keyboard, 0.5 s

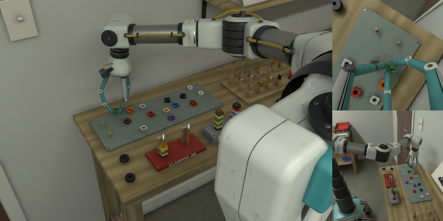R -173 703 897, -11 99 -12, -52 5 85, 15, tips 0 -5 199, 17 9 200, -15 8 199. Camera 748, -1 62 79, 100 1 0

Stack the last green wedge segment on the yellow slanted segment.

> d71 r43 s81 i4 l6 x15
